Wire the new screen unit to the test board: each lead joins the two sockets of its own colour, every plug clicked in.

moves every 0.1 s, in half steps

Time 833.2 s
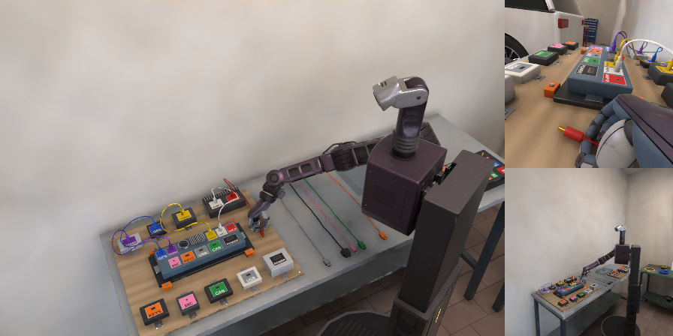C541 R489825536514583446403500475000t515530590i516546591m506537562r491534555l482533549e566765564

Rt502511493i503488493m500500497r500500497
Rt501511494
Rt501507496i501492496m500500497r500500498l500500498
Rt500505498i501494498r500500498
Ri501494497m500500497r500500498l500500498
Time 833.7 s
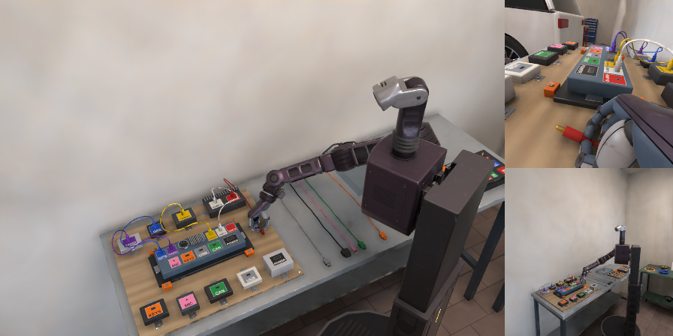C541 R489825536514583446403500475000t515530590i517545592m506537558r492534552l482533546e566765564

Rr500500498
Rt501506497m500500498r500500498l500501498
R500482500m500500498r500500498
R498458499503500503500
R496440499510498507500m500500498r500501498l500501498
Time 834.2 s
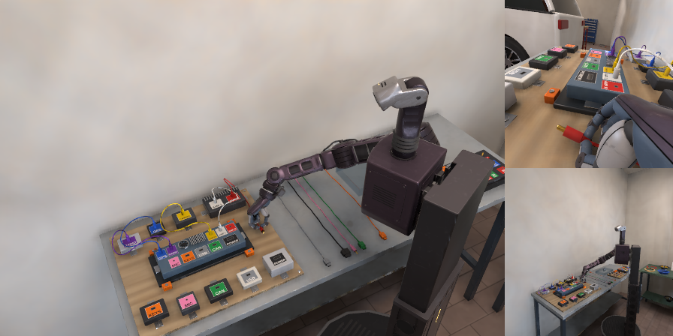C541 R489822536514583446403500475000t514530591i517545592m506537555r492533549l482534544e567764567

R495436496519494512500i501494496m500501498
R493438496527492515500t501507497i501493496
R492442493532492519500t501509496i500491495r500501499
R492442493533492521500t501510495e499450535
R492444493533492521500i499491494r500501499e497450530
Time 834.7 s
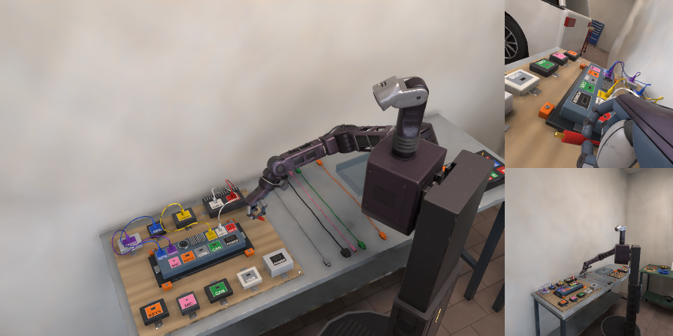C541 R486806536502595470406492468000t513531591i519543591m506538553r492535547l482535542e569754576

R489446494533492521500r500501499e493454523
R487452494533492521500t503511494i499490494
R487456494533492521500t503509495i501492495
R485462493533492521500t503506497i501495497
R483466493533492521500
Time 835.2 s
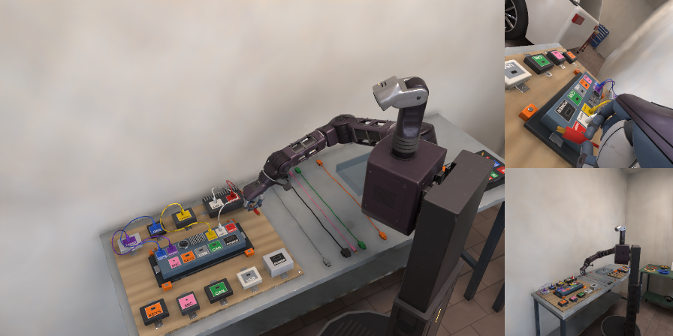C541 R483796536488599495409487460000t513530591i516543592m506538553r492536546l482535542e567746580

R482470492535492522500
R481476494536492520500i500494497
R478480495534492519500
R477482495533492521500
R475484494535494522500
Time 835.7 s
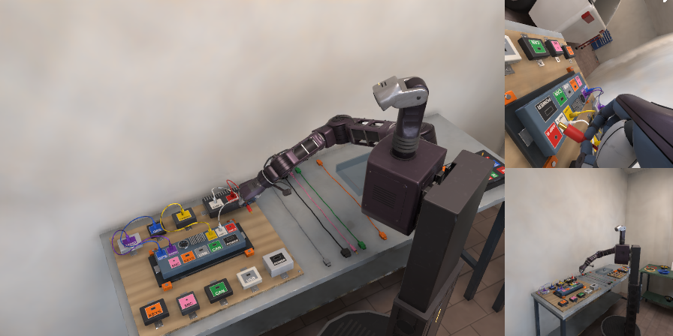C541 R477789536470593521415484450000t514530591i516544592m506538553r492536546l482535542e563745578

R477488495535494522500e482502484
R475490494535494522500e483504482
R475492494533492521500e485504482
R475494494533492521500e485508481
R474494496535492522500
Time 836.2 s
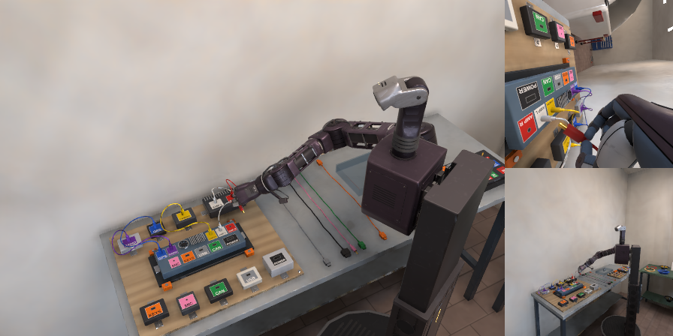C541 R470786535451574546422486440000t514530591i516544592m506538553r492536546l482535542e559746574

R474494496535494522500
R474494496533494521500
R474494496533492521500
R474506496533492521500
R475524498533494521500
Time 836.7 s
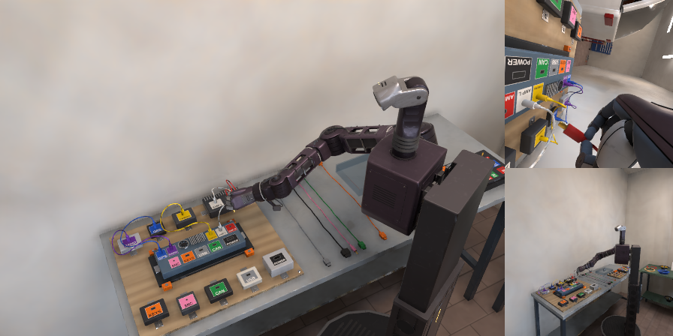C541 R463785535437549560428491432000t514530591i516544592m506538553r492536546l482535542e557749568

R482544498525496514500
R490558497e502534473
R499548497e503524484
R503526499e502512492
hold
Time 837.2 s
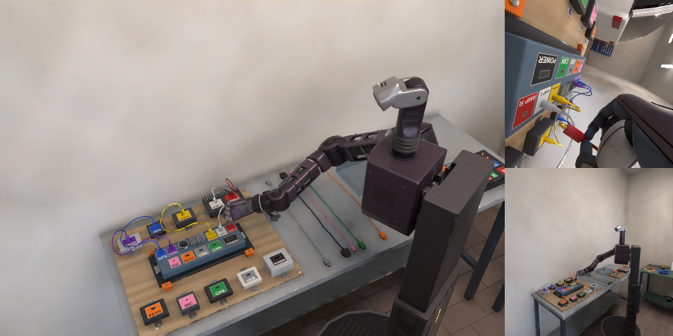C541 R461794535434541563429493430000t514530591i516544592m506538553r492536546l482535542e557756563

hold
hold
R494522504
R489540507
R487552508503500499500
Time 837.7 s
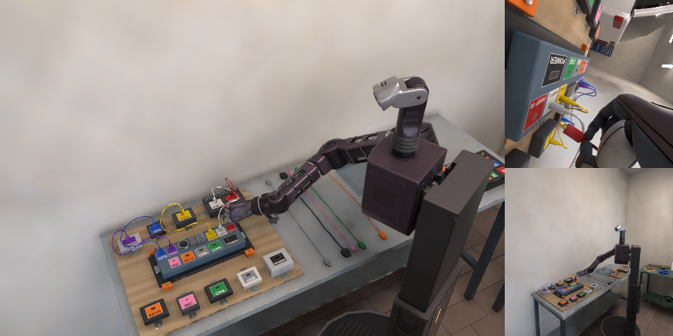C541 R460799536434541563429493430000t514530591i516544592m506538553r492536546l482535542e557758561

R487548508
R492532506
hold
hold
R501502498
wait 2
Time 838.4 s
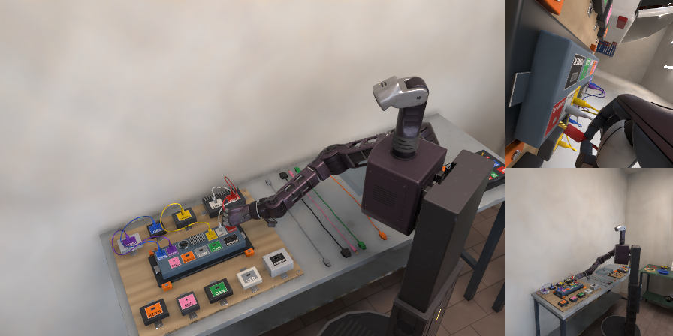C541 R458804537434540564429494430000t514530591i516544592m506538553r492536546l482535542e557761557

R501504498
R503510497
R504510495
R504508495
R506504494
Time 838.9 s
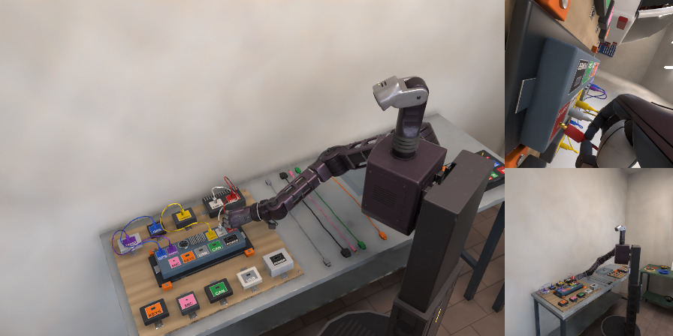C541 R459806537434540564429494430000t514530591i516544592m506538553r492536546l482535542e557762557

R509502492
R509504490
R507506492t501508496i501493495
R506506494t502509495i502492494
Rt502511495i502490494
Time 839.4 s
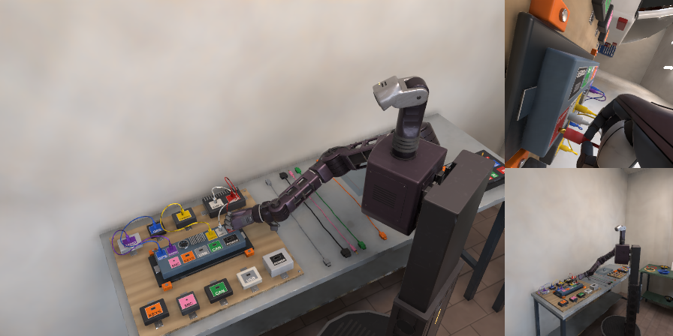C541 R460806535434540564429494430000t513530591i516544592m506538553r492536546l482535542e558763557

Rt503512494i503489493
Rt503513493i503488492
R500504500
hold
hold
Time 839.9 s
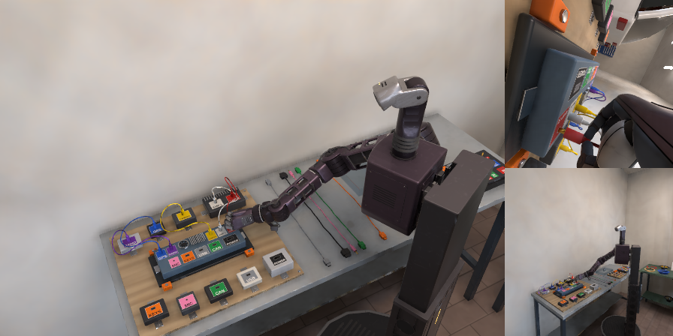C541 R460806535434540564429494430000t513530591i516544592m506538553r492536546l482535542e558763557

R500510500
R499516502497500501500
R499524502497500503500
R501528503
R501526503
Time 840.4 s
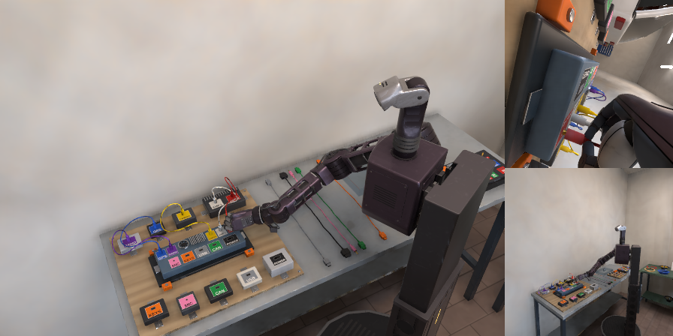C541 R460807535433539563429492430000t512531591i516544592m506538553r492536546l482535542e559765555

hold
hold
R501526503
R501528503e509518490
hold
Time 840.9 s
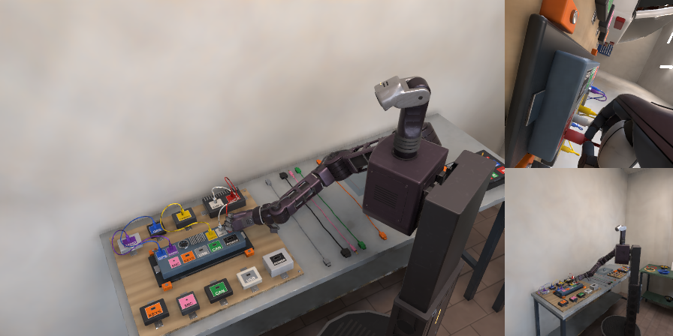C541 R460808535433539563429492430000t512531591i516544592m506538553r492536546l482535542e559766554

hold
hold
R502512501
R503500499t504509495i502492495m500500502r500499501l500500501
R502498501t503502498i500501498m500499505r500499505l501499503
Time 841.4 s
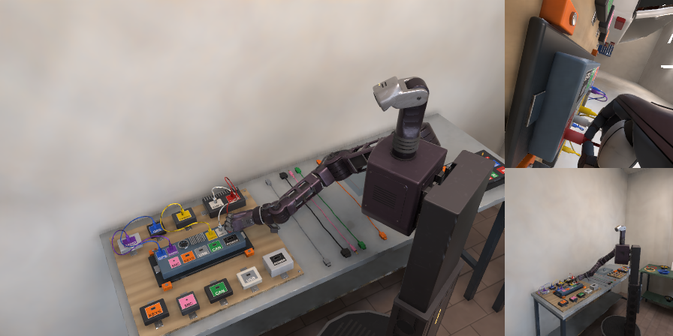C541 R460808535434540563429492430000t512530591i516544592m506538554r492535547l482535543e560767555

Rt502496500i499507500m500497507r500497506l501498506
R503498499t502496500i499508500m500499507r500499507l500499504
Rt501495500i499507500
Rt501498500i500503500m500501503l500500501
Rl501499503
hold
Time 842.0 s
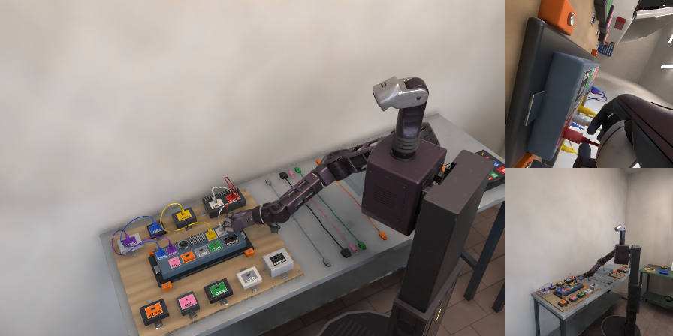C541 R461808535434540563429492430006t515526590i515553591m506537562r492534555l482533549e560766555

R506496494i500499500l500500501
R518488483
R527476475
R528464473
R519446481
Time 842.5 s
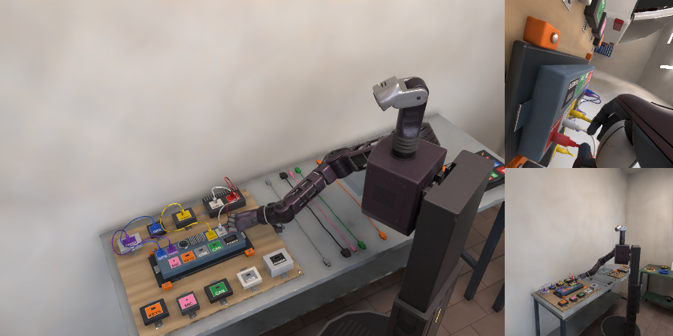C541 R465803531434540563429492430006t515526590i515552591m506537562r492534555l482533550e561766558

R509428490
R503420497e486458529
R501426498e485456527
R500448500
R501476498
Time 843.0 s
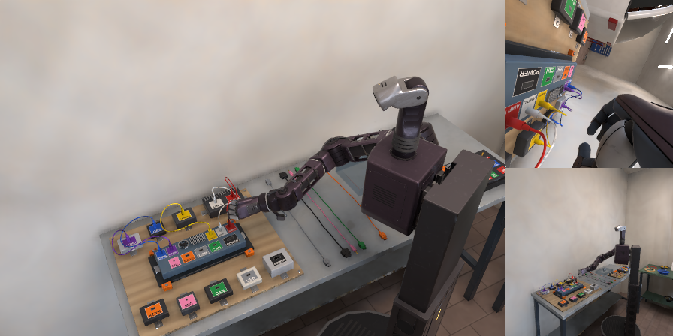C541 R466786530434540563429492430006t515526590i515552591m506537562r492534555l482533550e559758564

hold
hold
B499499500
R500502500 B497494500
B493484500
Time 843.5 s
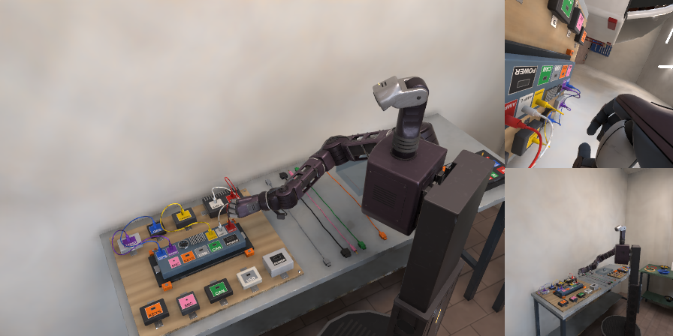C541 R467786530434540563429493430006t515526590i515552591m506537562r492534555l482533550e560757565

B488471500
B483461501
B480452501
B478447501
B476442500
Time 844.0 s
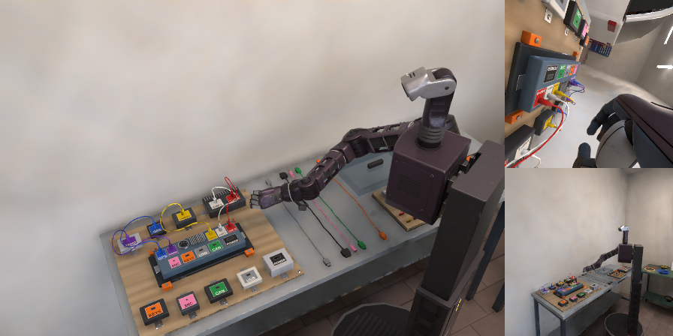C541 R488785540434540563429493430006t515526590i515552591m506537562r492534555l482533550e581757575

B475442500
B475443501
B477447501
B479452501
B483460500
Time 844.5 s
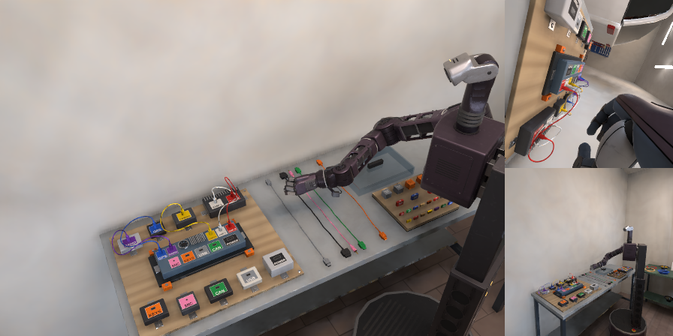C541 R518785554433540563429492430006t515526590i515552591m506537562r492534555l482533550e610757589

B488470500
B493482500
hold
hold
hold
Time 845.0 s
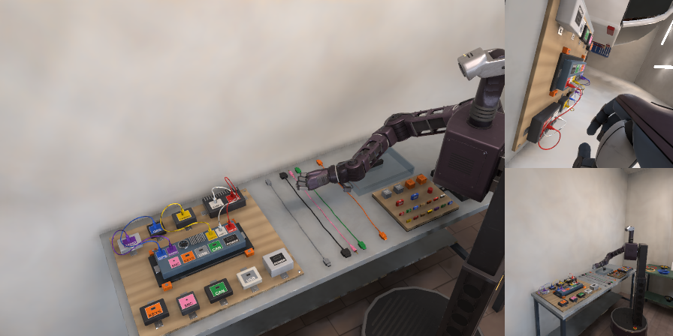C541 R526785558433540563429492430006t515526590i515552591m506537562r492534555l482533550e618757593

hold
hold
hold
R501502490494498498500
R506506475483492493500e496486507
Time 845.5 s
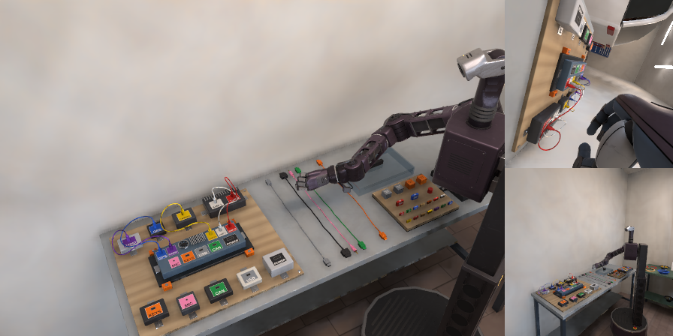C541 R526785557433541562430492430006t515526590i515552591m506537562r492534555l482533550e618757593

R517510455467484485500e491472514
R530514434451478476500e489456522
R550518417436478463500e486444525
R573518410426480449500e484432529
R595516413420484436500e488424532
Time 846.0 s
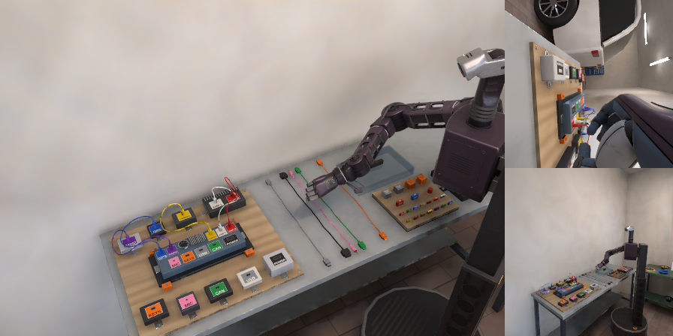C541 R535790540440576526437476426006t515526590i515552591m506537563r492534555l482533550e615747598

R613510423419492426500e490416530
R622500434421504418500e493414527
R623488449427512413500e495414522
R610480464439520415500e500424519
R591476477449522423500e500430513
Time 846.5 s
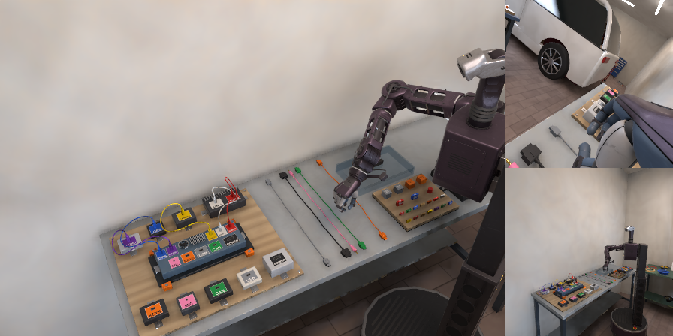C541 R565790523498595469419481445006t515526590i515552591m506537562r492534555l482533550e614728604

R572476485461522437500e501442509
R547480492474518456500e501456504
R525488495485512474500e497472503
R509496497e497486497
Re497494497
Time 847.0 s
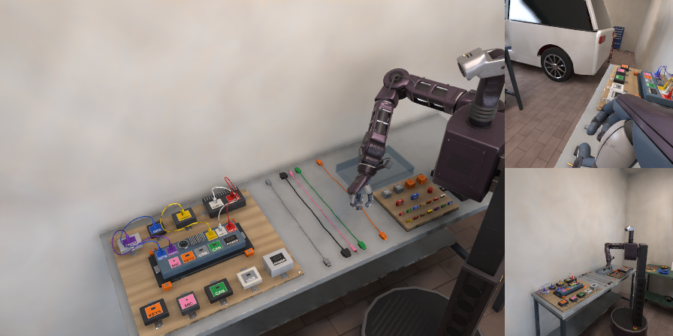C541 R576785520523583449409500459006t515526590i515552591m506537563r492534555l482533550e615719606

hold
hold
R498524506i500501500
R494552513
R490578518
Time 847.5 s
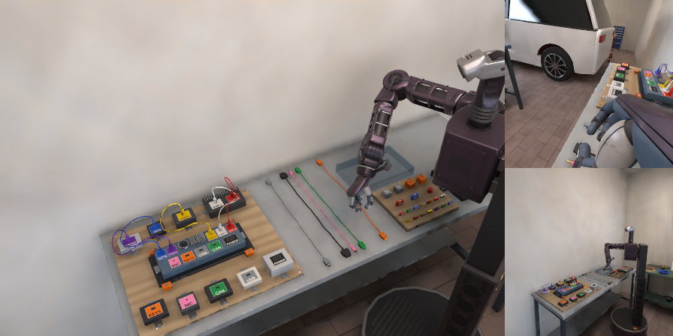C541 R576789522523583449409500459006t515526590i515553591m506537563r492534555l482533550e615722605

R489590520
R493598517
R497598510
R499584504
R500566500
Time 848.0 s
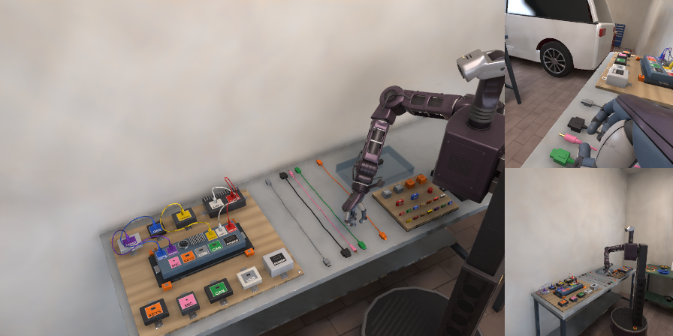C541 R574811525523583449409500459006t515526590i515553591m506537563r492534555l482533550e614736602

R498538499
R500516500
hold
hold
hold
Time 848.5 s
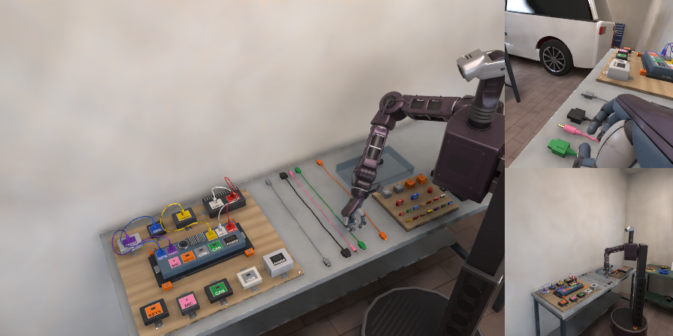C541 R574816525523583449409500459006t515526590i515553591m506537563r492534555l482533550e614739600

hold
hold
R498502499
hold
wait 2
R503522490498500506500t499498500i499501500
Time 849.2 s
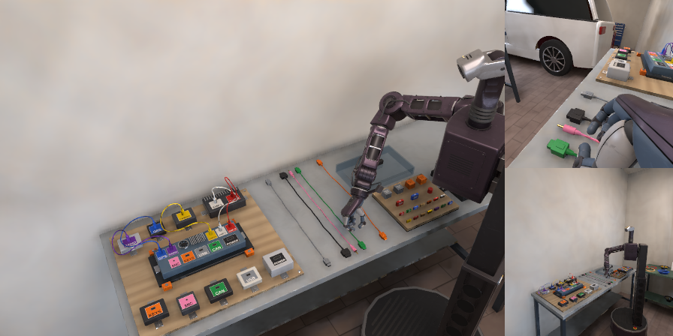C541 R574816525523583449409500459006t515526590i515553591m506537563r492534555l482533550e614739600

R505544485494500511500
R509554480495500509500i500501500
R509546480498500508500
R507536479
R505528485
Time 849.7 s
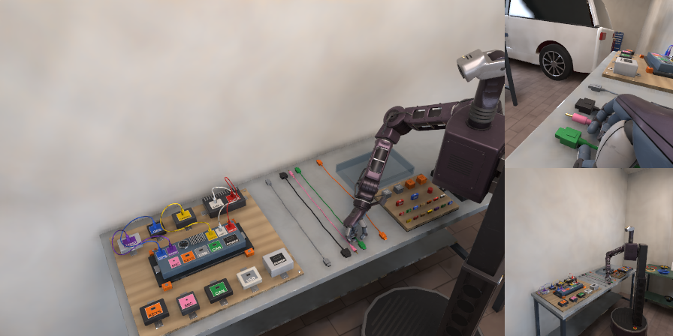C541 R575827520518583447409493459009t514524590i515554592m506537563r492534555l482533550e619753598

R503516490
hold
hold
Rt500501500i500499500
Rt500505500i500495500
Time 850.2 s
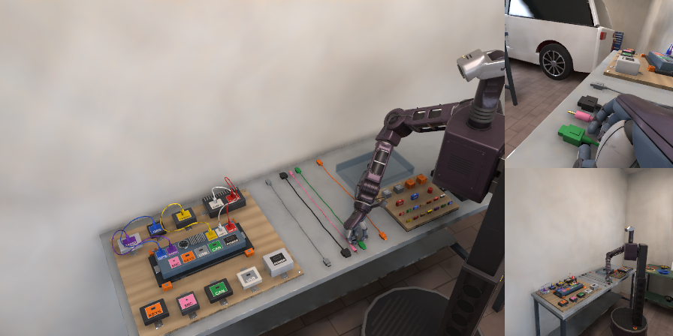C541 R576828520518583447409493459008t515525590i515554592m506537563r492534555l482533550e619755597

hold
Ri501495500
Ri501495500
Ri501495500
Rt500502500i500495500
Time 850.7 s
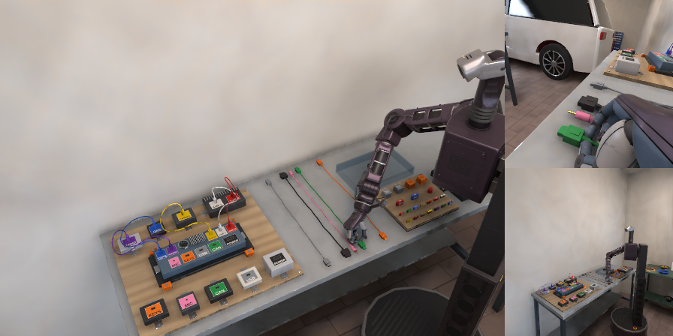C541 R576828520518583447409493459000t515529590i516546592m506537563r492534555l482533550e620755597

Rt500499500i500499499
Rt501504498i501496497m500500499r500500499
Rt501509495i502492494m500500497r500500497l500500498
Rt501511494i502490494
Rt501509495i501492495m500500497l501500498
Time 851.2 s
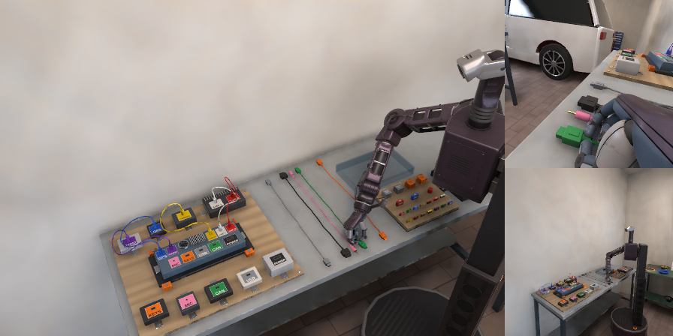C541 R576828520518583447409493459000t515530590i516545591m506537560r492534553l482533548e620755597

Rt501506497i500494497m500500497r500500498l501501498
R500502500t501505498r500500498
Rm500500497r500500498l500500498
Rt500505498r500500498l500500498
Rm500500497r500500498
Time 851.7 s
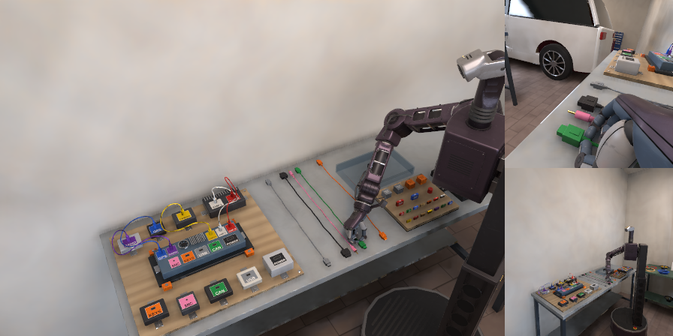C541 R576828520518583447409493459000t515530590i516545591m506537556r492534550l482534545e620755597

hold
Rm500500498r499501498l500501498
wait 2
R499498497
R499492497
R501488498m500501499r500501499
